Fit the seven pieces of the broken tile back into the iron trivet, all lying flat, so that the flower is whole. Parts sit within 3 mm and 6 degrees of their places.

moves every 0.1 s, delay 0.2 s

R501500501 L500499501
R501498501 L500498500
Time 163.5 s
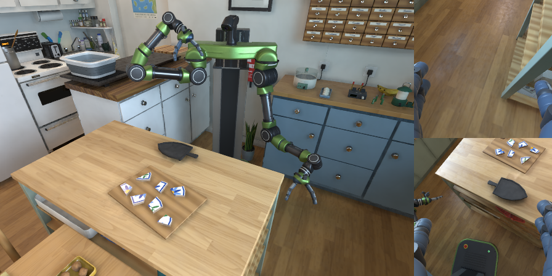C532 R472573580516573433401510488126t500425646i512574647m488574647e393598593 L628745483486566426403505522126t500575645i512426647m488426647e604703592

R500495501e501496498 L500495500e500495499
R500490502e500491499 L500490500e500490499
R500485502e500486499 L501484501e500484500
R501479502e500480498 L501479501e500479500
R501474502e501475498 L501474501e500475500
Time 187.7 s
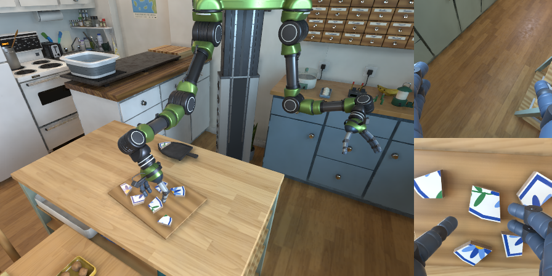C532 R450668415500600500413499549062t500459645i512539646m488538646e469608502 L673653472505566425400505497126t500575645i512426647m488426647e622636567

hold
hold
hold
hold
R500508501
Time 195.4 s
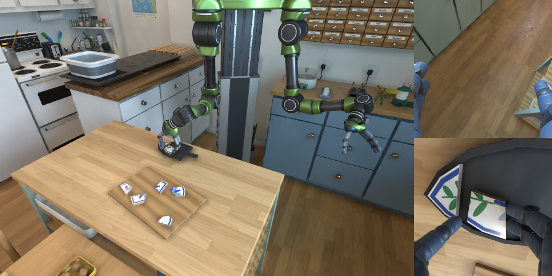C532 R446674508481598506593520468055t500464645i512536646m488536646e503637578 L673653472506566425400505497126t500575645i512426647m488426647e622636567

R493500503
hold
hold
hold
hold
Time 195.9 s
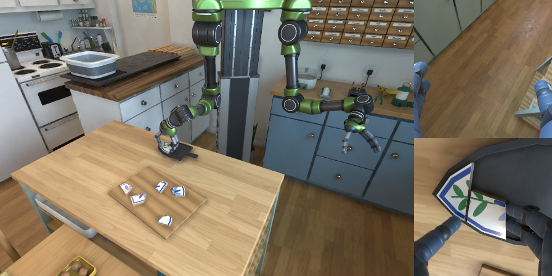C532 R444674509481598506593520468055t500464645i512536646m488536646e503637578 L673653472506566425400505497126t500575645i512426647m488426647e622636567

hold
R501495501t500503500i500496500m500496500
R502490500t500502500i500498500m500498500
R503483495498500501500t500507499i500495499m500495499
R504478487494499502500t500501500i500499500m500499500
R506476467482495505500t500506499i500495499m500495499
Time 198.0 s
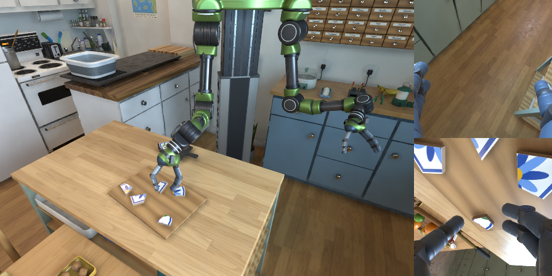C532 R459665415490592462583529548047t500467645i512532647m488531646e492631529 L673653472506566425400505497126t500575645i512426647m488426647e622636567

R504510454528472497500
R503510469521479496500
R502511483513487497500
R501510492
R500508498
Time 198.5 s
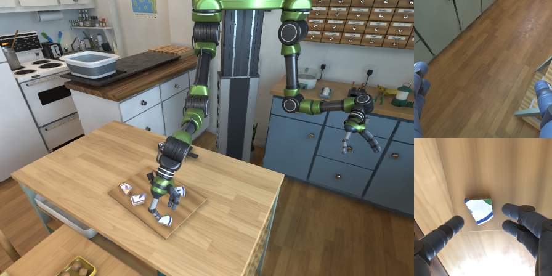C532 R462670397499600498558502581047t500467645i512532647m488531646e486609498 L672653472506566425400505497126t500575645i512426647m488426647e622636567

hold
hold
hold
hold
R500505501
R500510502
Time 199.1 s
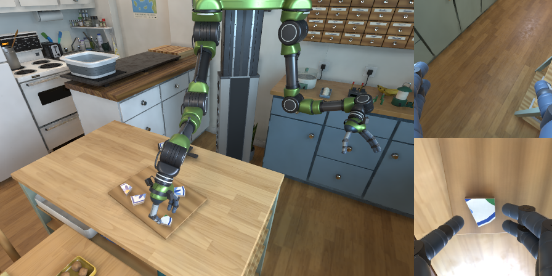C532 R462672396500600500556500583047t500467645i512532647m488531646e486607496 L673653472506566425400505497126t500575645i512426647m488426647e622636567

R500515502
R500516501t500504500i500495500m500496500
R500513501t500505500m500495500
R500509501i500495500
Rt500505500i500495500m500495500
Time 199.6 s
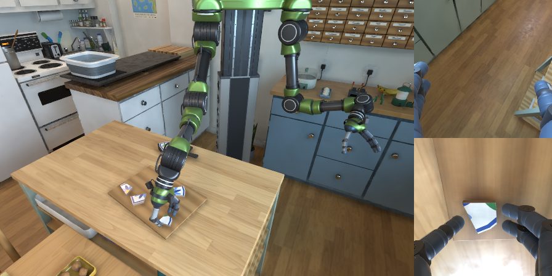C532 R462677396500600500556500583042t500470645i512529647m488529647e486606495 L673653472506566425400505497126t500575645i512426647m488426647e622636567

Rt500505500i500495500m500495500
Rt500501500i500499500m500499500
Rt500504499i500496499m500497499
Rt500510497i500492498m500493498
R499500501t500514495i500489497m500490497
hold
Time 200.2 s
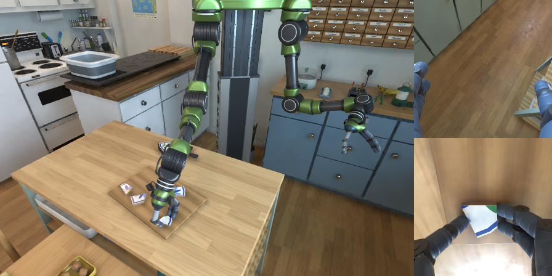C532 R462679396500600500556500583034t500474645i512525647m488525646e486605495 L673653472506566425400505497126t500575645i512426647m488426647e622636567

Rt500508498i500491498m500492498
R500499502
R500492503t500508498i500490498
R502484505498503500500t500508498i500491498
R505476512492515500500
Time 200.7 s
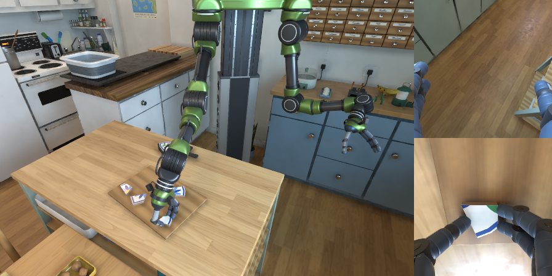C532 R462679396500600500556500583031t500476645i512524646m488524646e486606495 L673653472506566425400505497126t500575645i512426647m488426647e622636567

R510474521485531500500
R514476529479547498500t500509497
R516479533475559495500t500511497i500490497m500492498
R516482534473566490500t500512497i500489497m500490498
R516485534471568485500t500513496m500490497
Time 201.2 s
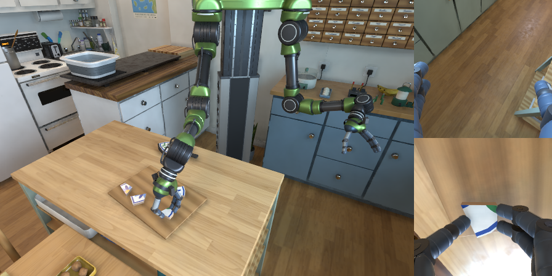C532 R465671402499599485580510559031t500476645i512524647m488524646e491619509 L672653472506566425400505497126t500575645i512426647m488426647e622636567

R515488534472569479500
R515490534472568474500i500488497
R515491535474566469500
R516492536475564464500
R516492538477562460500
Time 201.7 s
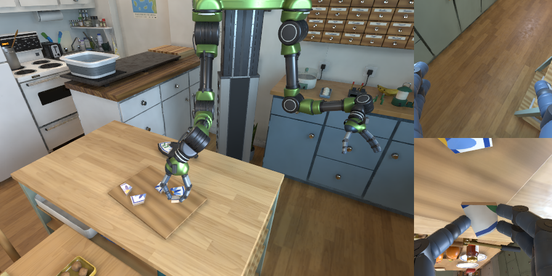C532 R471665414494587452595491471031t500476645i512524647m488523646e496628523 L673653472506566425400505497126t500575645i512426647m488426647e622636567

R517493539478560456500
R518494540481558452500
R519494542483556449500
R520494545487555447500
R523494548490553446500
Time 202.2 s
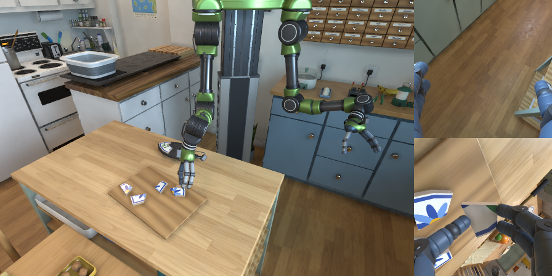C532 R477662428490573433526437427031t500476645i512524647m488523646e495634537 L673653472506566425400505497126t500575645i512426647m488426647e622636567

R525495552493552444500
R528496556494551443500
R531497563497550443500
R535498569501550444500
R538499573512549449500
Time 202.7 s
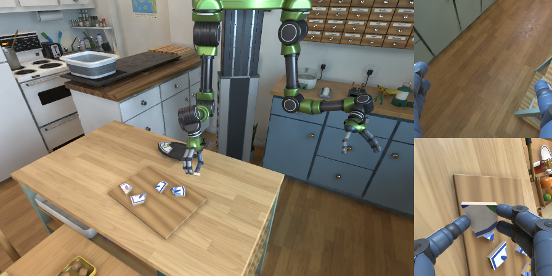C532 R486660447492571430432445452031t500476645i512524647m488523646e497638561 L673653472506566425400505497126t500575645i512426647m488426647e622636567

R539500574524548455500
R538503570537545464500
R535507563545542474500
R530510553546537483500
R524512542541533491500
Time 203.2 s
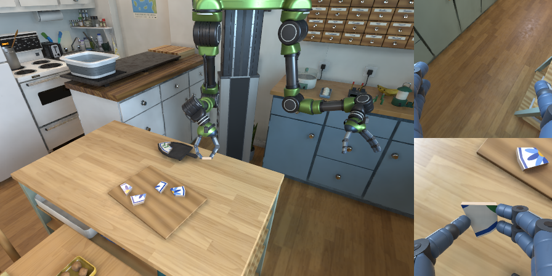C532 R500661476499589454400503507031t500476645i512524647m488523646e502636583 L673653472506566425400505497126t500575645i512426647m488426647e622636567

R516513529530525496500
R509513518518516498500
R504510509509509499500t500510497i500490497m500492498
Rt500508498i500491498m500494499
hold
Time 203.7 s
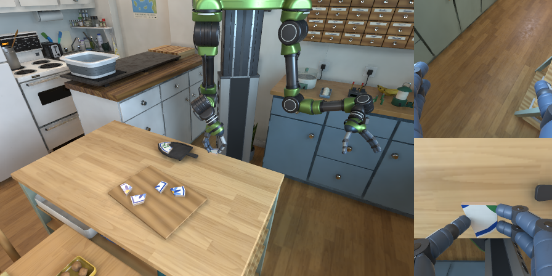C532 R508666490500600498410501545031t500476645i512524647m488523646e499637581 L673653472506566425400505497126t500575645i512426647m488426647e622636567

hold
Rm500493498
hold
B500499500
B496493497
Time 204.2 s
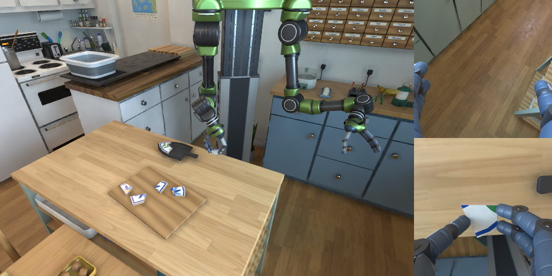C532 R508667490500600500412500547031t500476645i512524647m488524646e499637581 L673653472506566425400505497126t500575645i512426647m488426647e622636567

B489482491
B482469484
B476458479
B472451476
B470448475
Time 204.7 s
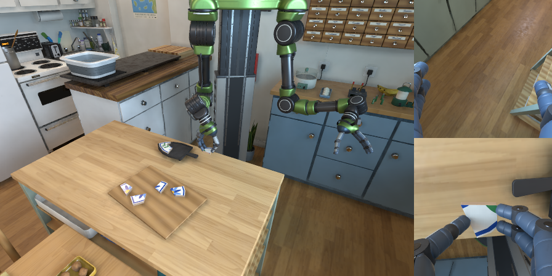C532 R492667497500600500414500550031t500476645i512524647m488524646e487637589 L656653472502566425400504501126t500575645i512426647m488426647e608636570

B471451476
B474457479
B480466483
B487478488
R503499499500500501500 B495491495
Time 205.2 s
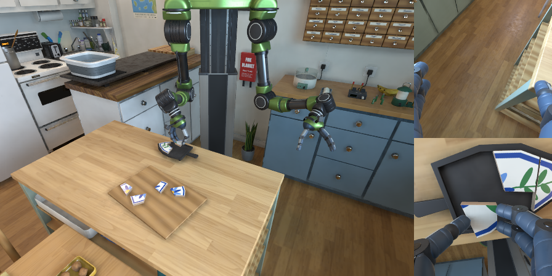C532 R458667515501600500418501557031t500476645i512524647m488524646e461637605 L618652476497565424401505509126t500575645i512426647m488426647e581636576

hold
hold
R501500500
hold
hold
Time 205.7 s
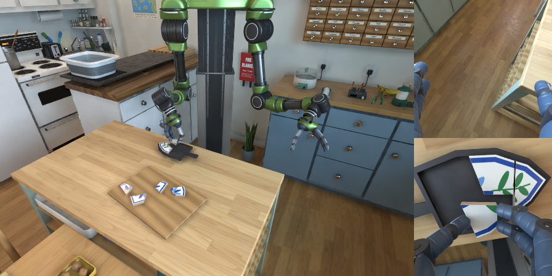C532 R456667515500600500418500558031t500476645i512524647m488524646e458637607 L617654475495566425401504510126t500575645i512426647m488426647e578636577

hold
hold
hold
hold
hold
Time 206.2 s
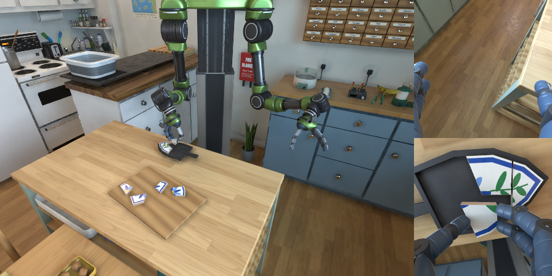C532 R455667516500600500419500558031t500476645i512524647m488524646e458637607 L616653476496566425401505510126t500575645i512426647m488426647e578636577

hold
hold
R500506502500499500500
R500512503500497500500
R500517504
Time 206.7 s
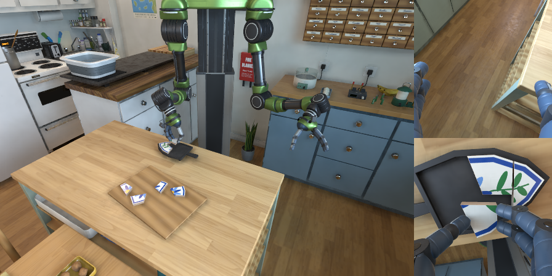C532 R455668516500600500418500558031t500476645i512524647m488524646e458637607 L616653476496566425401505510126t500575645i512426647m488426647e578636577

R500519504
R500517503
R500515502t500506499i500493498m500495499
R499510501t500502500i500498500m500498500
Rt500499500i500501500m500501500
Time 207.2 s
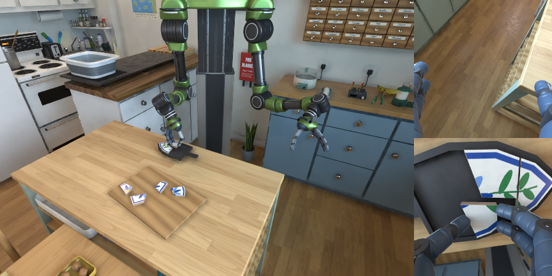C532 R455674517500600500417500556031t500475645i512524647m488524646e459636609 L616653476496566425401505510126t500575645i512426647m488426647e578636577

Rt500498500i500502500m500502500
R500500501501500501500t500497500i500504500m500504500
R501498500505501507500
R502496499509502513500
R502495499512502516500
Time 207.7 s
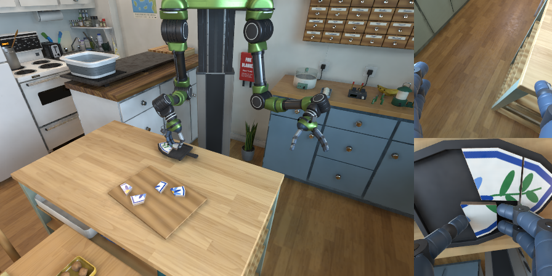C532 R455676517498600501417498556038t500472645i512527647m488527647e458636609 L616653476496566425401505510126t500575645i512426647m488426647e578636577

R501495500511502516500
R498496502508502512500t500499500
R494498505
R491499507t500499499
R490499507
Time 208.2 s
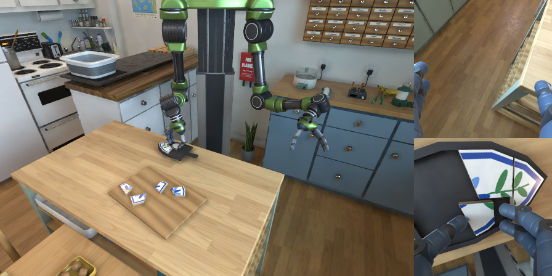C532 R455674517480597514421476556040t500471645i512528647m488528647e455637603 L616653476496566425401505510126t500575645i512426647m488426647e578636577

R490500507
R491499506
R492500505
R493500505t500501501
R494500505
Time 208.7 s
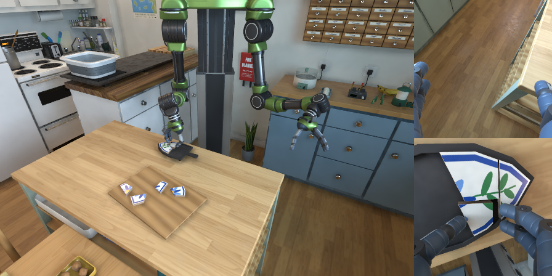C532 R451674519479597514421475556041t500470645i512528647m488528647e456637605 L616653476496566425401505510126t500575645i512426647m488426647e578636577

R495500504
R496500503
hold
hold
hold
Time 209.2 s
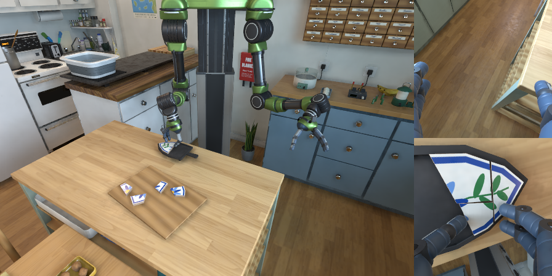C532 R450674520479597514421475556040t500471645i512528647m488528647e456637606 L616653476496566425401505510126t500575645i512426647m488426647e578636577

hold
Rt500500499
R500497501t500491500i500508500m500508500
R501493500t500484500i500512500m500512500
R502487497499499499500t500485500
R503482495497497499500t500493500m500507500
R503478488490488497500t500499500
R504478480478474495500t500502500
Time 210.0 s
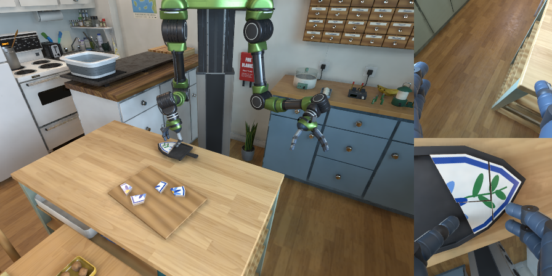C532 R450672520480597514421475556064t500457645i512538647m488538647e456637604 L616653476496566425401505510126t500575645i512426647m488426647e578636577

R505480471468459495500m500501500
R507484466461449499500
R508487461460444505500
R508490458462442513500
R509492455466441521500
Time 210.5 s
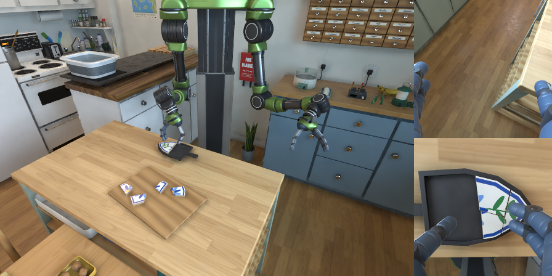C532 R452665509487596474403493521065t500458645i512540647m488540647e459636609 L616653476496566425401505510126t500575645i512426647m488426647e578636577

R510493453471442529500
R510495452478443536500
R510496451485445541500
R511497451491446545500
R511497450496448547500
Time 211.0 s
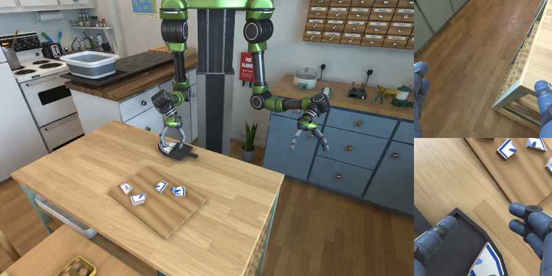C532 R456662490499573432421458455065t500458645i512540647m488540647e456638600 L616653476496566425401505510126t500575645i512426647m488426647e578636577

R511498450498449548500
R511499450499450549500
R511500451502450549500
R511501451506449549500
R511502451512448547500
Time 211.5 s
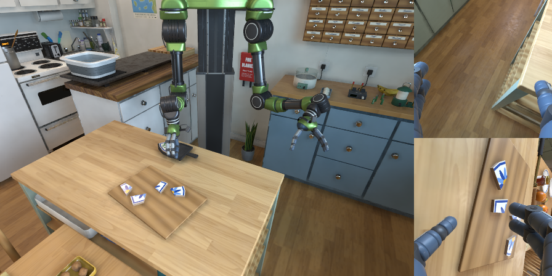C532 R461662470504569428504428431065t500458645i512540647m488540647e456637578 L616653476496566425401505510126t500575645i512426647m488426647e578636577

R510503452518447545500
R509504453524446541500
R509505454529444536500
R508507456533444530500
R507509458536444524500
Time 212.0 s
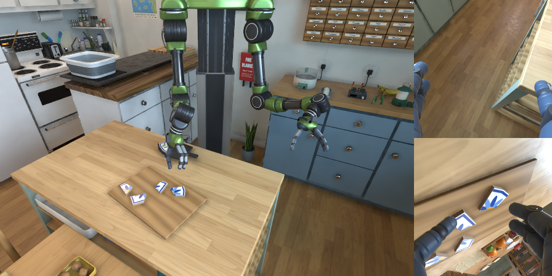C532 R465664451505584447584467456065t500458645i512540647m488540647e462629552 L616653476496566425401505510126t500575645i512426647m488426647e578636577

R505511463535449517500
R504512470530456510500
R502513480522468505500
R501514489513480502500
R500512496506489501500
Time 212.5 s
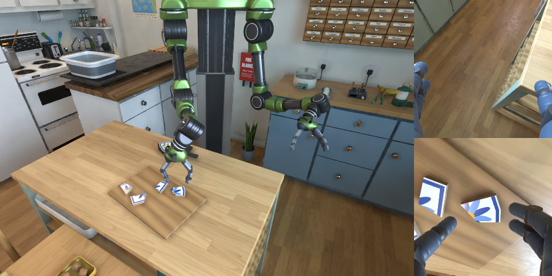C532 R468668436501600492599501517065t500458645i512540647m488540647e468612527 L616653476496566425401505510126t500575645i512426647m488426647e578636577

hold
hold
hold
hold
R499506501
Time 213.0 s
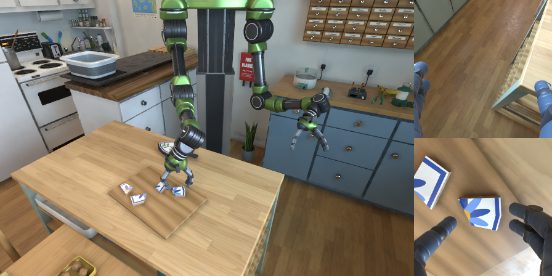C532 R469672434500600500595500530065t500458645i512540647m488540647e468608524 L616653476496566425401505510126t500575645i512426647m488426647e578636577

R499511501
R499516501
R499516501t500504500i500496500m500496500
R499513501t500505500i500495500m500495500
R499509501499500499500t500505500m500495500
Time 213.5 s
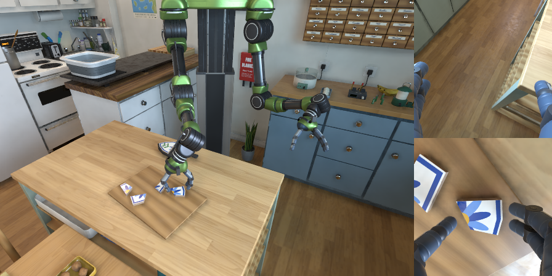C532 R469676434500600500595500530064t500459645i512540647m488540647e468608523 L616653476496566425401505510126t500575645i512426647m488426647e578636577

R499505501t500505500i500495500m500495500
Rt500505500i500495500m500495500
Rt500501500i500498500m500499500
Rt500506499i500494499m500496499
Rt500511498i500490498m500492498
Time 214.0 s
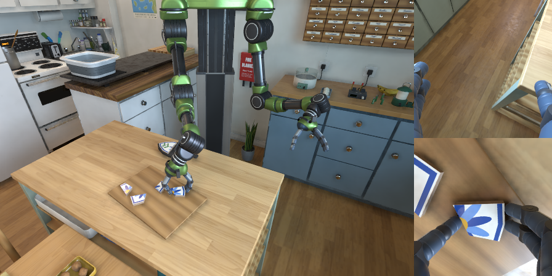C532 R469679434501600500595499530051t500466645i512534647m488533647e468608523 L616653476496566425401505510126t500575645i512426647m488426647e578636577

Rt500514497i500488498m500489498
R499501502
Rt500514497i500488498m500488498
R499499502
R499493503i500488498
R499486504499500500500
R498479509494499500500
R497476516487497500500
R496477525479494500500
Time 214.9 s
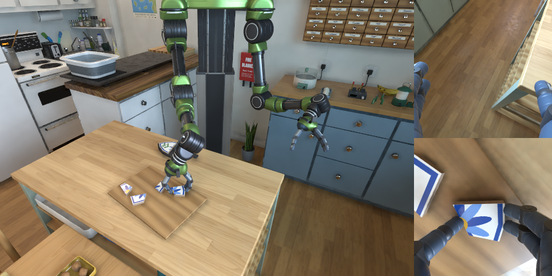C532 R469677434501600499595500530048t500467645i512533646m488532646e468610526 L616653476496566425401505510126t500575645i512426647m488426647e578636577

R496479533472492500500
R494481542465489501500
R493481550459486503500
R492482562458483507500
R491482572460480510500
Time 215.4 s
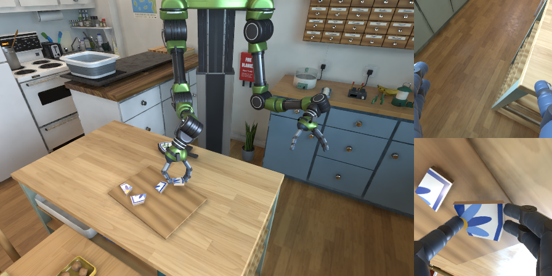C532 R467669444502594467592511537048t500467645i512533646m488532646e462631557 L616653476495566425401505510126t500575645i512426647m488426647e578636577

R491484582470477515500
R491487588481474519500
R491492589494474522500
R491497586504474522500
R491501576516476520500
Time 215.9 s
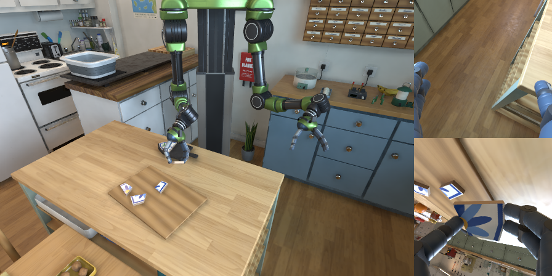C532 R463663472504573432575543551048t500467645i512533646m488532646e451637606 L616653476496566425401505510126t500575645i512426647m488426647e578636577

R491504565527478517500
R492506554537480514500
R495509547543480511500
R497513540544481507500
R499515532540483504500
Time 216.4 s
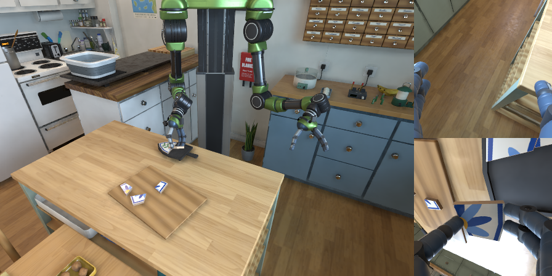C532 R459664500502590457544538581048t500467645i512533646m488532646e449633621 L616653476496566425401505510126t500575645i512426647m488426647e578636577

R499517522529488502500
R499516514518492501500
hold
hold
R500502502
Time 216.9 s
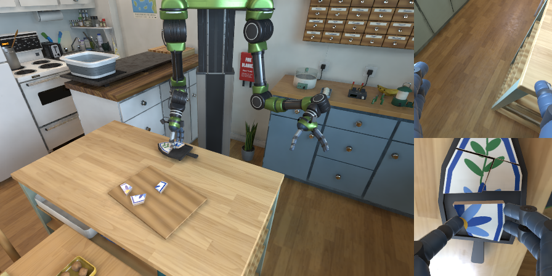C532 R458671511500600498527502596048t500467645i512533646m488532646e452636612 L616653476496566425401505510126t500575645i512426647m488426647e578636577

hold
hold
hold
R500504500
R500509501500499500500
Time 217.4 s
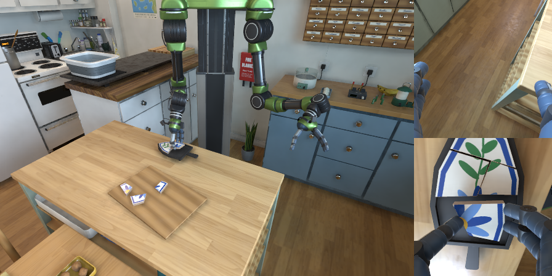C532 R458672511500600500526500597048t500467645i512533646m488532646e452636612 L616653476496566425401505510126t500575645i512426647m488426647e578636577

R499512501
R499512501t500510498i500491499m500492499
R499509501t500504500i500497500m500497500
Rt500499500i500501500m500501500
R500503501t500498500i500502500m500502500
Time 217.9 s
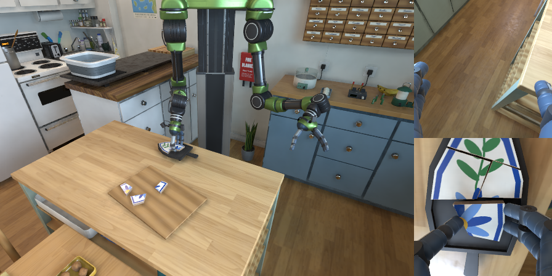C532 R458676511500600500525500597049t500467645i512533647m488533647e452636612 L616653476496566425401505510126t500575645i512426647m488426647e578636577

R500501501501500499500t500497500i500503500m500503500
R501499500506500498500t500497500i500504500m500503500
R502496499512501496500m500503500
R503494499515501496500
R503494500515501496500i500501500
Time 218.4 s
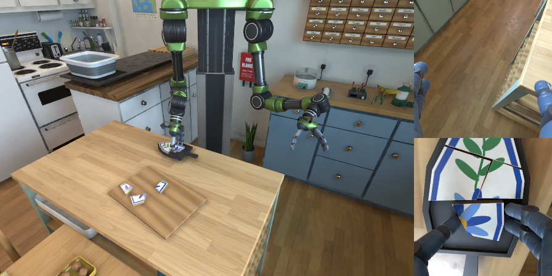C532 R458676511501600505525495597056t500463645i512537646m488536646e453636609 L616653476496566425401505510126t500575645i512426647m488426647e578636577

R503496504
R502497508506500498500
R502499511
R501499512
R501500511
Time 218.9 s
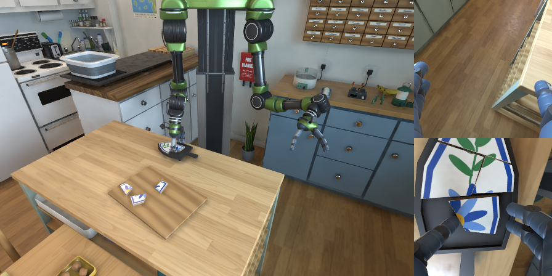C532 R460674513505598518526481595058t500462645i512537646m488536646e454637603 L616653476496566425401505510126t500575645i512426647m488426647e578636577

R501500510
R501500508
R501500507t500501500
hold
hold
